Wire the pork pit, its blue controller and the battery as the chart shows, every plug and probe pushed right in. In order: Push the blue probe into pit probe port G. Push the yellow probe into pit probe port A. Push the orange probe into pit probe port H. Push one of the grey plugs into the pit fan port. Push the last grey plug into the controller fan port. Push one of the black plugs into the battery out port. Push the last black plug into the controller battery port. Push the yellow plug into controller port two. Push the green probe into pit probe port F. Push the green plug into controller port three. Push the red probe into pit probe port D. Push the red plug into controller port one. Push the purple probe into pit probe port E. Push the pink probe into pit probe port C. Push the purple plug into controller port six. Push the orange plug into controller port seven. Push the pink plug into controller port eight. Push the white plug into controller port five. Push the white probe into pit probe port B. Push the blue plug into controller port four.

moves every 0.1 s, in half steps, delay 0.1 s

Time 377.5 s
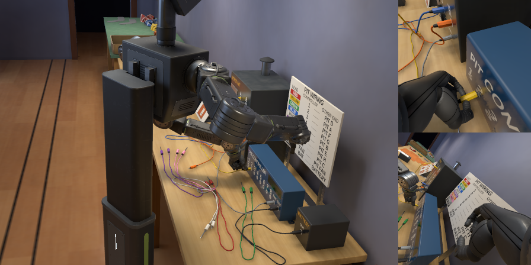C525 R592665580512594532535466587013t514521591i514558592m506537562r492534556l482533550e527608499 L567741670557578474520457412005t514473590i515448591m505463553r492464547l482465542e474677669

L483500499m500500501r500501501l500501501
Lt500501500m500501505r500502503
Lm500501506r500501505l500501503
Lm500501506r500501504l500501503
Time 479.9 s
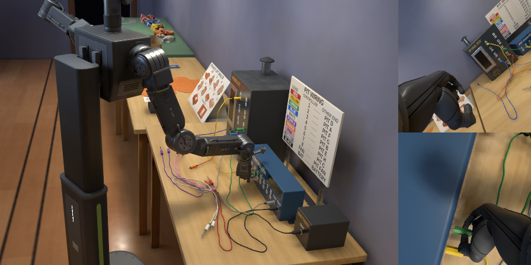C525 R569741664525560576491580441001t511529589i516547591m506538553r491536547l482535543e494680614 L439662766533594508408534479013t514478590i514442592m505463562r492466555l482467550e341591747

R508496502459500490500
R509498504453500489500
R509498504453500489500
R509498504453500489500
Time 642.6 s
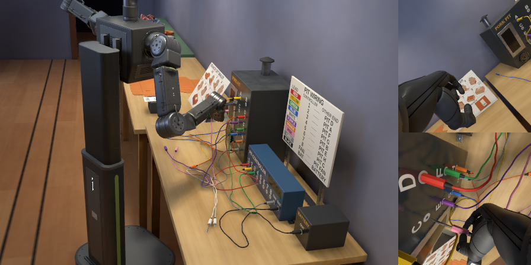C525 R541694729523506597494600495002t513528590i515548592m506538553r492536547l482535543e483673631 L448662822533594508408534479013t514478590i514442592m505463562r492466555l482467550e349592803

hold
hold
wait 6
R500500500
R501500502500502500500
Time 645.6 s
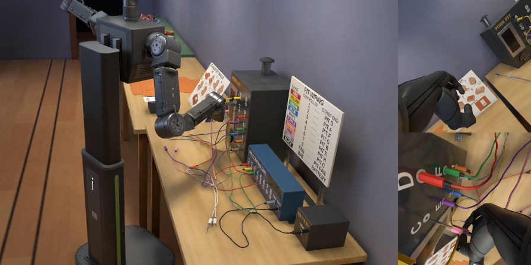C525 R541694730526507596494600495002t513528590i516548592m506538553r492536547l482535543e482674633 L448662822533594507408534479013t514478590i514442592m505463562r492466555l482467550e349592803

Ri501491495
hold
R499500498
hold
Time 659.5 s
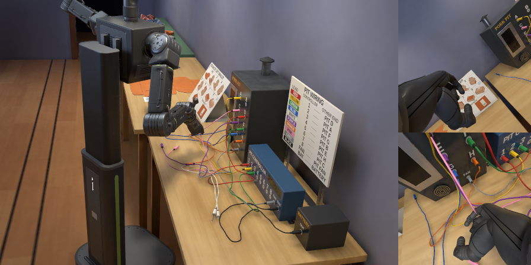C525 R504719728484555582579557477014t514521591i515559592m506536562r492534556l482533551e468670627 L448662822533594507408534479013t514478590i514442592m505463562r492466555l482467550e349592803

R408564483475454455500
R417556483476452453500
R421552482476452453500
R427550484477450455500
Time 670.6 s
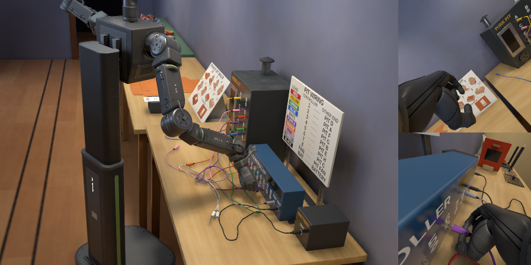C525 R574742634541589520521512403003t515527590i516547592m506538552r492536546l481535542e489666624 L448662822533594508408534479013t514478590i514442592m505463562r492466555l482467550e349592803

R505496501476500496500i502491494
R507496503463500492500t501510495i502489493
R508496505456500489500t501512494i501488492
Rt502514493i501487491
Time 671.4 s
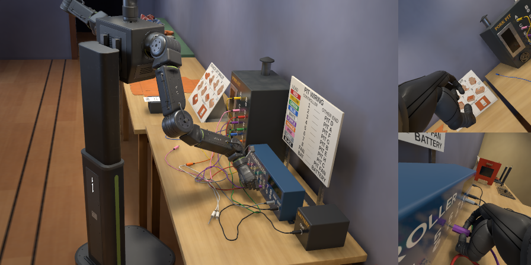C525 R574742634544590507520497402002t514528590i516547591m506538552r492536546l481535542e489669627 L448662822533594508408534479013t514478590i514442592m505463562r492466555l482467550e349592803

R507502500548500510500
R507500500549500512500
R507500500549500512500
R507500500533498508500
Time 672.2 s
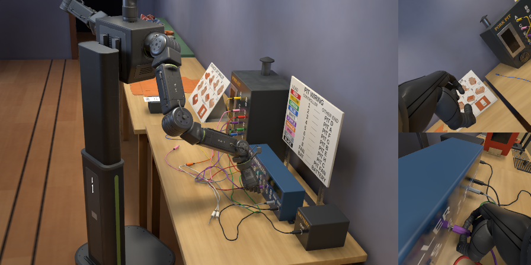C525 R575742634538587532520526406002t513528590i516547592m506538552r492536546l481535542e489666624 L447662822533594508408534479013t514478590i514442592m505463562r492466555l482467550e349592803

R509498506453500489500
R509498506452500490500
R509498506452500490500
R510498505459500490500
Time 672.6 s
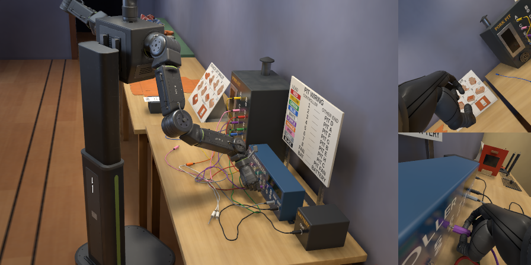C525 R575742633543590508520499402001t513528590i516547592m506538552r492536546l481535542e490670629 L447662822533594508408534479013t514478590i514442592m505463562r492466555l482467550e349592803

R510498505
hold
hold
hold
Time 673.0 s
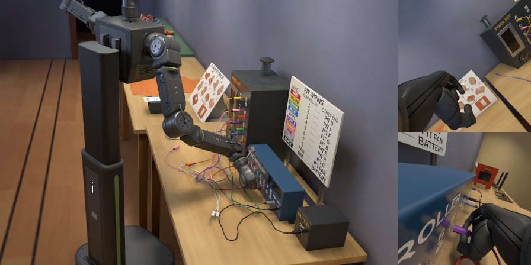C525 R576741633546589495519485403001t512528590i516547592m506538552r492536546l481535542e490672632 L447662822533594508408534479013t514478590i514442592m505463562r492466555l482467550e349592803

hold
R508500505508498502500
R509502506522498505500
R510502508536498509500
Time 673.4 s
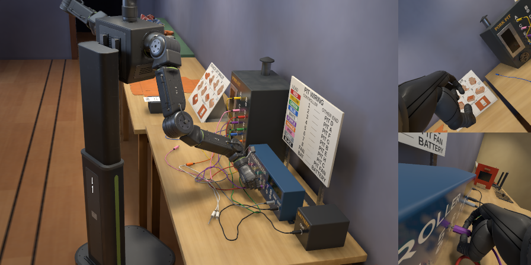C525 R576742633546589499520489403001t513528590i516547592m506538552r492536546l481535542e490671631 L447662822533594508408534479013t514478590i514442592m505463562r492466555l482467550e349592803

R509500506544500511500
R509500504547498511500
R509500504548498510500
R511502503548498510500
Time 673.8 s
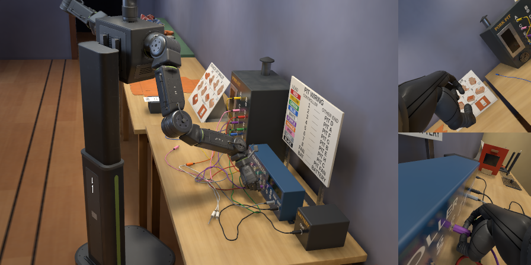C525 R576742634540589521520514403001t513528590i516547592m506538552r492536546l481535542e489669627 L447662822533594508408534479013t514478590i514442592m505463562r492466555l482467550e349592803

R510502501548498510500
Rt504516491
R508500502503498501500
R509500504476500496500
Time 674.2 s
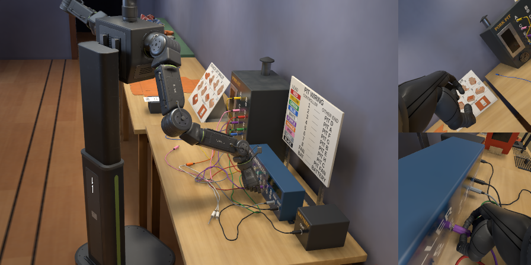C525 R576742635536585538519533408002t513528590i516547592m506538552r492536546l481535542e489666624 L447662822533594508408534479013t514478590i514442592m505463562r492466555l482467550e349592803

R510500505460500492500
R510498505453500489500
R510498508453500489500
R510498508460500489500
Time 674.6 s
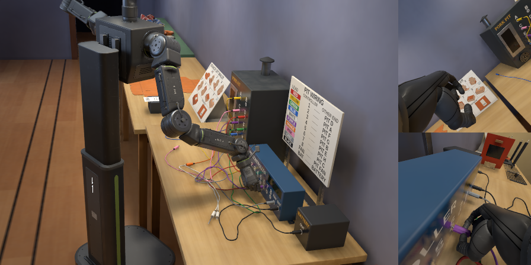C525 R576742634541590517520509402001t513528590i516547592m506538552r492536546l481535542e489670628 L447662822533594508408534479013t514478590i514442592m505463562r492466555l482467550e349592803

R510498508475500494500
R510498505486498497500
R509500504
hold
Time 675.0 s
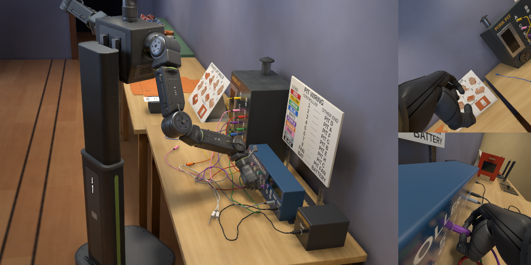C525 R577742634544590507520498402001t514528590i516547592m506538552r492536546l481535542e489671631 L447662822533594508408534479013t514478590i514442592m505463562r492466555l482467550e349592803

hold
R505500504497500499500
R505500504486500497500
R508500505475500494500
R508500505489500497500
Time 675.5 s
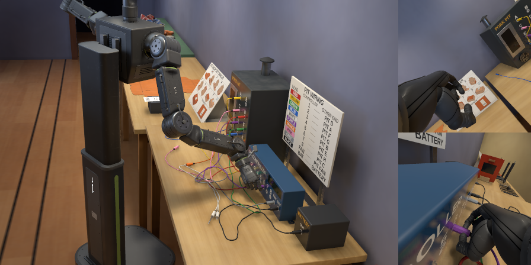C525 R577742634544589504520494402002t514528590i516547592m506538552r492536546l481535542e489672632 L447662822533594508408534479013t514478590i514442592m505463562r492466555l482467550e349592803

R507500503514498503500
R508502502535498507500
R508500502541498510500
R508500502533500508500
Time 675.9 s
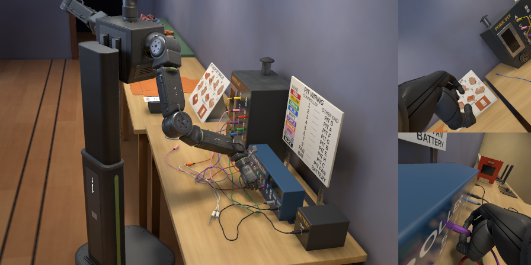C525 R577742634543590509520500402001t514528590i516547592m506538552r492536546l481535542e489671630 L447662822533594508408534479013t514478590i514442592m505463562r492466555l482467550e349592803

hold
hold
hold
R507500503500498500500t504516492i503484489
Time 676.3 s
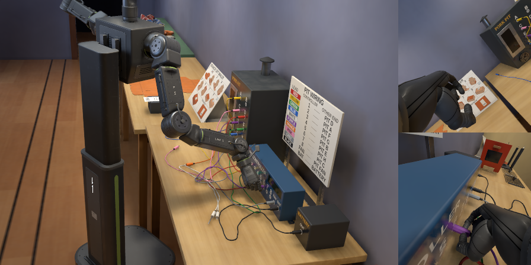C525 R577742635541589519520512403001t514528590i516547592m506538552r492536546l481535542e489670629 L447662822533594508408534479013t514478590i514442592m505463562r492466555l482467550e349592803

hold
R503502501500500500500t502508496i501491495
R504500502t499500500i500499500
R504500502500500500500t500499500i501501500
Rt500499500i500501500
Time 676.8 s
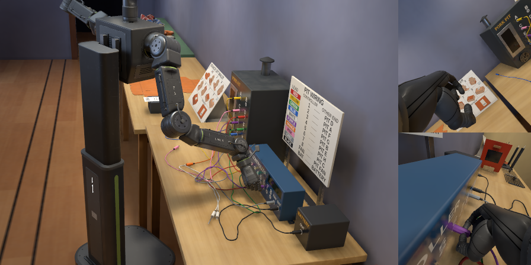C525 R577742635541589519520512403003t513527590i515548592m506538552r492536546l481535542e488670629 L447662822533594508408534479013t514478590i514442592m505463562r492466555l482467550e349592803

R501500502500498500500t501498500i501501500
R497500499t500497500i500502500
R495498499t500495500i499507499m500499504r500499503l501499502
Rt501498500i499507499m500498506l501499504
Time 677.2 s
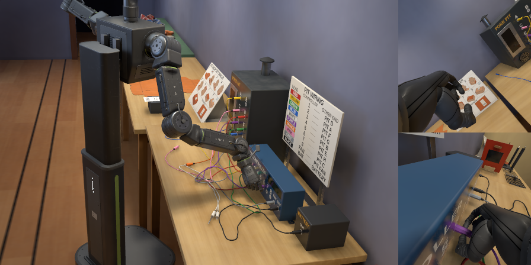C525 R577742635541589519520512403008t513524590i516551592m506538552r492536547l481535542e488670629 L448662822533594508408534479013t514478590i514442592m505463562r492466555l482467550e349592803

Ri499504499m500498506r500498506
Ri499500500m500500505r500499503l500499505
Rm500501504
Ri500499500r500500502l500499503
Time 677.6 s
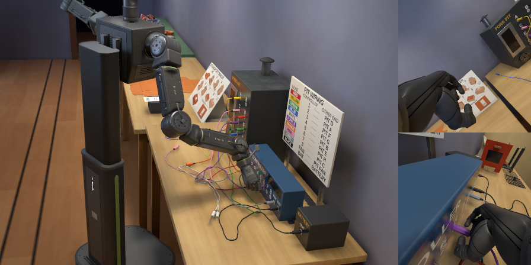C525 R577742635541589519520512403011t514523590i514556591m506536560r492534552l482533548e488670629 L448662822533594508408534479013t514478590i514442592m505463562r492466555l482467550e349592803

R497498499
R496486500500494504500
R490470503502486511500r500500502
R481446511503474520500
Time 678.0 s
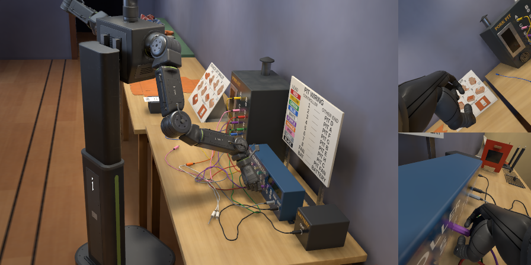C525 R576741635540590520522512403011t514523590i514556591m506537562r492534554l482532550e488669627 L448662822533594508408534479013t514478590i514442592m505463562r492466555l482467550e349592803

R468428524503460528500m499500501
R453420542505450535500e501428425
R442422559507442535500t500499500i500502500e505422427
R431432572509438534500e505426439
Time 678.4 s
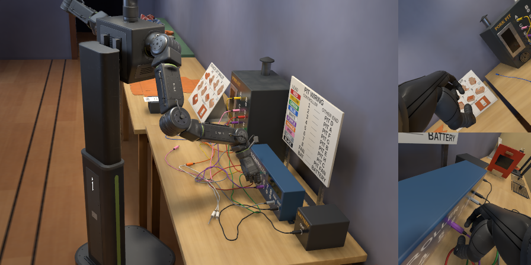C525 R571730640521594528540518410011t514523590i514556591m505537562r492534555l482532550e487659616 L448662822533594508408534479013t514478590i514442592m505463562r492466555l482467550e349592803

R428442581511436530500t500498500e505432450
R424452586513434529500
R421460590516434526500
R421470590516432523500
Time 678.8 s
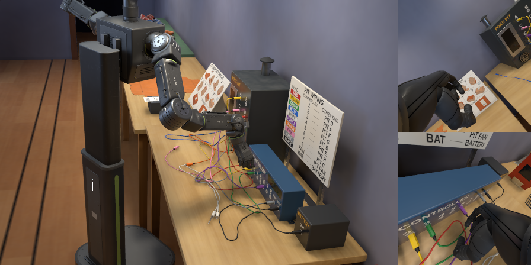C525 R558720653493593535564531430014t514521590i514558591m505537563r492534555l482532550e488649609 L448662822533594508408534479013t514478590i514442592m505463562r492466555l482467550e349592803

R423476589517432520500
R426484587519432519500e526466484
R427488584519432516500e530468489
R431492579522432513500e534472494
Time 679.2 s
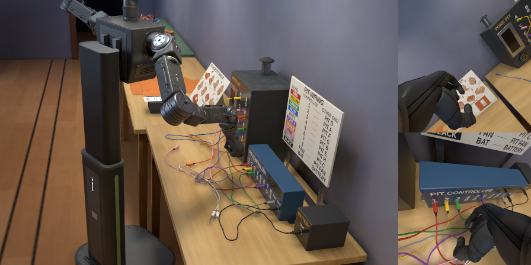C525 R545716668469588536581544461014t514521590i514558591m505537563r492534555l482532550e491644606 L448662822533594508408534479013t514478590i514442592m505463562r492466555l482467550e349592803

R434496573522432510500e534474498
R438500568523432507500e539478502
R442504563523432507500
R445508557524434504500
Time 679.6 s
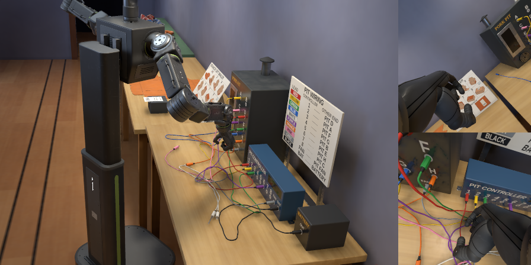C525 R533716680452582530586551499014t514521590i514558591m505537563r492534555l482532550e498640606 L448662822533594508408534479013t514478590i514442592m505463562r492466555l482467550e349592803

R450510552523434503500
R455512546523434500500
R459514541523434500500
R463518536525434499500
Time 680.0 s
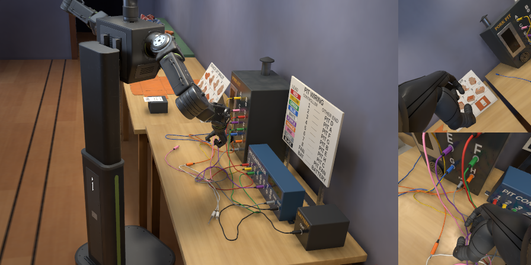C525 R525718688441578520578550537014t514521590i514558591m505537563r492534555l482532550e505638609 L448662822533594508408534479013t514478590i514442592m505463562r492466555l482467550e349592803

R466522532527434498500
R469524530526434496500
R474526527525434494500
R478530525525434494500
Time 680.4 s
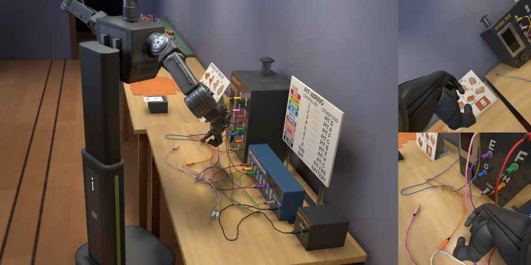C525 R519721693437577507558542570014t514521590i514558591m505537563r492534555l482532550e511641613 L448662822533594508408534479013t514478590i514442592m505463562r492466555l482467550e349592803

R479532522526434493500
R482534520527434495500
R483536518526434493500
R486538516526434493500
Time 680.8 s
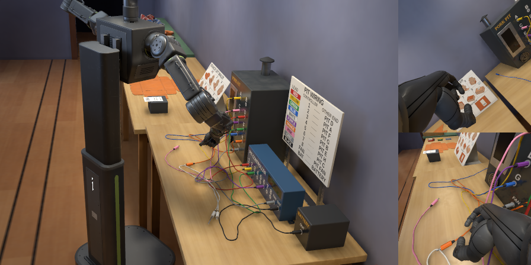C525 R516727696439579494528529592014t514521590i514558591m505537563r492534555l482532550e511650620 L448662822533594508408534479013t514478590i514442592m505463562r492466555l482467550e349592803

R488540514526434493500
R488540512526434493500
R490540511525434494500
R492538507525436494500
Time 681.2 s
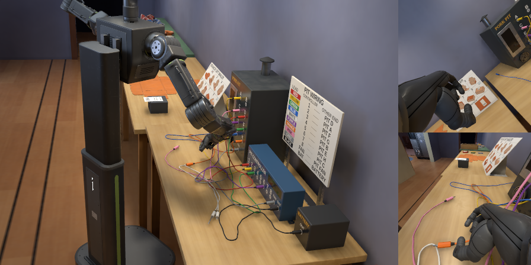C525 R514734698445582484493514599014t514521590i514558591m505537563r492534555l482532550e511659628 L448662822533594508408534479013t514478590i514442592m505463562r492466555l482467550e349592803

R493536504523440495500
R494528501520452495500
R494520501514466496500
R497512499508480498500
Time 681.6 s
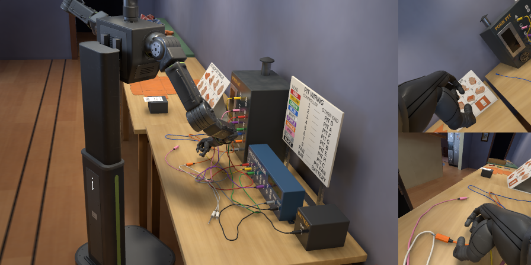C525 R513739699453586479462502592014t514521590i514558591m505537563r492534555l482532550e512664635 L448662822533594508408534479013t514478590i514442592m505463562r492466555l482467550e349592803

hold
hold
hold
hold
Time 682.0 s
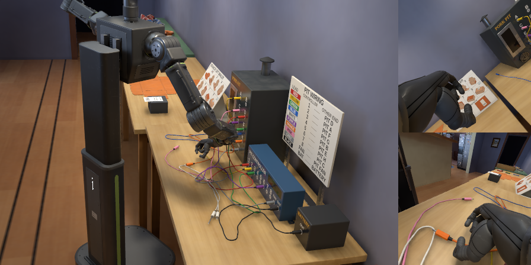C525 R513741699455587478456500590014t514521590i514558591m505537563r492534555l482532550e512665636 L448662822533594508408534479013t514478590i514442592m505463562r492466555l482467550e349592803

R487506489500502500500
R472516482500504500500
R457526472500506500500
R451534469502508499500
R459534476
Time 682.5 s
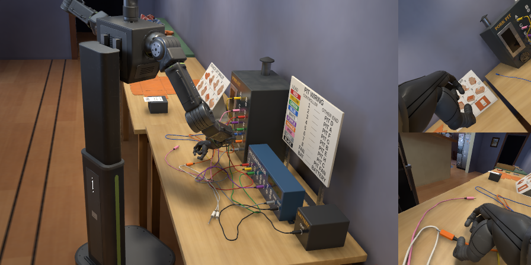C525 R509743697455587479458500591014t514521590i514558591m505537563r492534555l482532550e509665633 L448662822533594507408534479013t514478590i514442592m505463562r492466555l482467550e349592803

R475532485500506500500
R489528493500502500500
R495524499
R499520498
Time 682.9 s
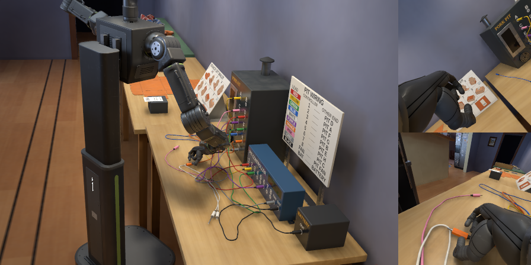C525 R505749694454587480461500592014t514521590i514558591m505537563r492534555l482532550e506666633 L448662822533594508408534479013t514478590i514442592m505463562r492466555l482467550e349592803

R499516498
R499510498
hold
hold
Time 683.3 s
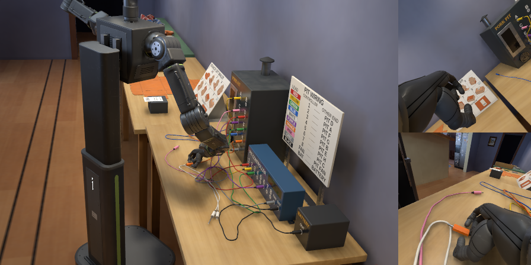C525 R505751694454587481461500592014t514521590i514558591m505537562r492534555l482532550e506668635 L448662822533594508408534479013t514478590i514442592m505463562r492466555l482467550e349592803

Rm501500500
hold
hold
hold
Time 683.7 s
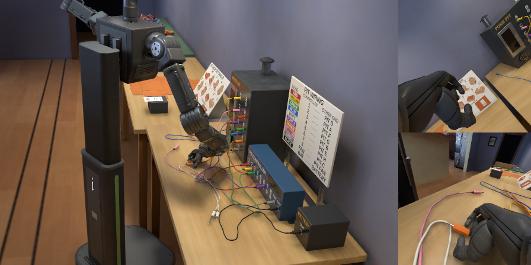C525 R505751694454587480461500592014t514521590i514558591m506537562r492534555l482532550e506668635 L448662822533594507408534479013t514478590i514442592m505463562r492466555l482467550e349592803

Rt500505500i500495500
hold
Ri500495500
Ri500495500
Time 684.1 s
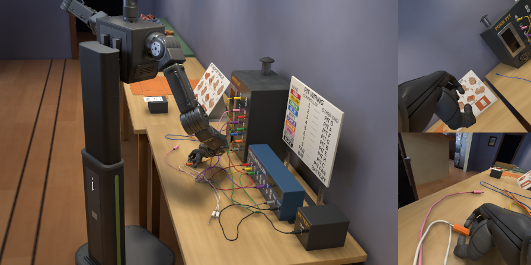C525 R505751694454587480461500592008t514525590i515553591m506537562r492534555l482532550e506668635 L448662822533594507408534479013t514478590i514442592m505463562r492466555l482467550e349592803

Rt500501500i501495500
Rt500502500i501495500
Rt500503500i500501500
Rt500501500i500498499
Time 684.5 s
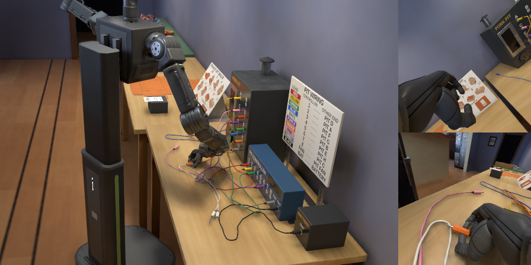C525 R505751694454587480461500592004t514526590i516549592m506537562r492534555l482532550e506668635 L448662822533594508408534479013t514478590i514442592m505463562r492466555l482467550e349592803

Rt501504498i501494497m499500498r500500498l501501498
Rm500500497
Rt501505498r500500498
Rt500504498m500500497r500500498l500500498
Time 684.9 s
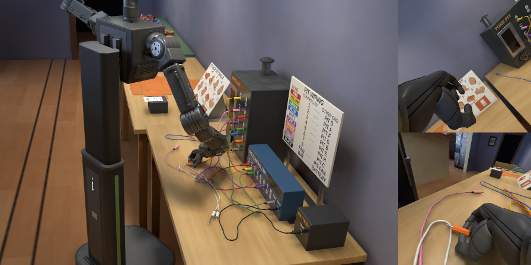C525 R505751694454587480461500592003t515527590i516548591m505537560r492534553l482533548e506668635 L448662822533594508408534479013t514478590i514442592m505463562r492466555l482467550e349592803

Rt500503499i500497499r500500498
Rm500500497r500500498l500500498
Rr500501498l500501499
Rm500500499
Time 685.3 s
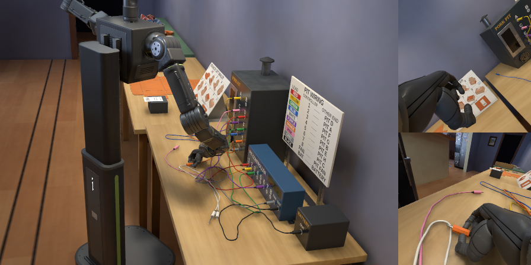C525 R505751694454587480461500592003t515526590i515548592m506537556r492534551l482533546e506668635 L448662822533594508408534479013t514478590i514442592m505463562r492466555l482467550e349592803

hold
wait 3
R499492498502496499500t500505498i501495497m500500501
R499482498502492496500t501508497i502492496m500500499r500500499l500500499
R501464497506484491500m500501498r500501498l500500498
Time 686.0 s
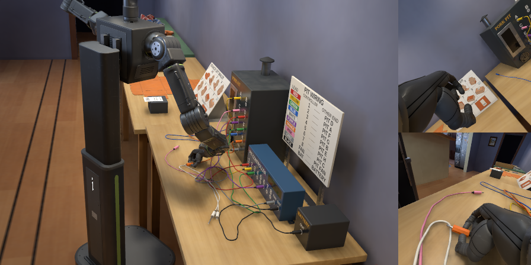C525 R505750694455587480459500591003t514527590i516548591m505537556r492535550l482534545e506667634 L448662822533594507408534479013t514478590i514442592m505463562r492466555l482467550e349592803

R501448497510476489500m500500498
R505434492512466486500t501508497m500501498r500501498l500501498
R507428489516460483500t501510496i500491495
R513422478518454480500t502511495i501490494
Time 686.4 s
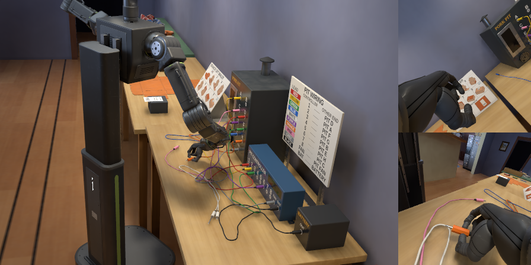C525 R506741693466592479444498583003t514527590i516547591m505538553r492536548l482535543e510661630 L448662822533594507408534479013t514478590i514442592m505463562r492466555l482467550e349592803

R517422466519448477500t502513494i502488493
R525426452519442474500t502515492i503487492
R532432441518440472500t502516491i503486491
R539444429517438471500t502517491i503485491
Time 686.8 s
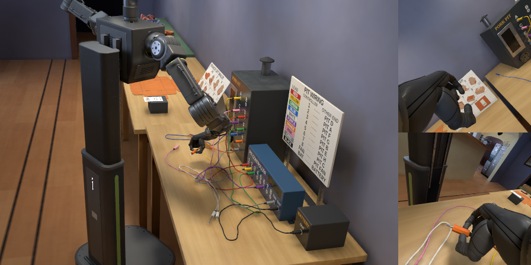C525 R510729687486597482422500562002t514528590i516547591m505538553r492536547l482535543e515650623 L448662822533594507408534479013t514478590i514442592m505463562r492466555l482467550e349592803

R546454421515438467500
R549466412513436467500i503485490m500500499
R555474406510436466500
R561482400508436467500
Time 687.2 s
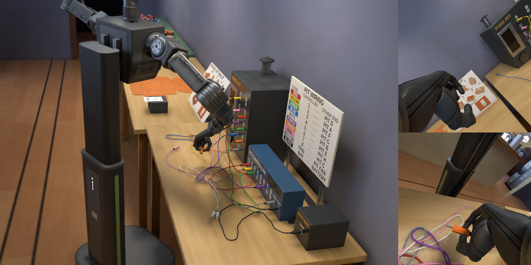C525 R519723674510599490406513531002t514528590i516547592m506538553r492536547l482535543e522632617 L448662822533594507408534479013t514478590i514442592m505463562r492466555l482467550e349592803

R565488395507436465500
R570494387504438465500
R572496384503438466500
R577500381500438465500
